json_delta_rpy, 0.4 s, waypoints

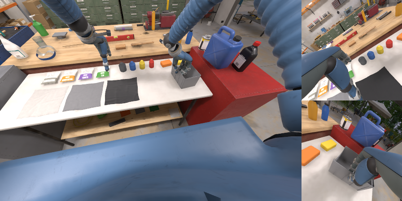R 751 -385 914, -1 1 -100, 17 -99 -1, 0, tips 27 61 197, 37 85 199, 7 84 199, -21 83 193. L 815 171 1041, 0 0 -100, -100 0 0, 154, tips 26 17 196, 37 -167 198, 7 -168 200, -22 -169 194. Camera 95 -15 1473, 57 -11 -81, -19 -98 0

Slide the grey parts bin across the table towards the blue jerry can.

{"right": {"position": {"x": 15.8, "y": -70.5, "z": 1.2}, "rotation": {"roll": -0.2, "pitch": -0.5, "yaw": -4.4}, "thumb": {"thumb_x": 1.0, "thumb_y": 21.3, "thumb_z": -7.3}, "index": {"index_x": -0.6, "index_y": -10.9, "index_z": -4.7}, "middle": {"middle_x": 0.4, "middle_y": -6.6, "middle_z": -3.7}, "ring": {"ring_x": 0.1, "ring_y": -0.5, "ring_z": -0.2}}, "left": {"position": {"x": -0.1, "y": -0.2, "z": 0.2}}}
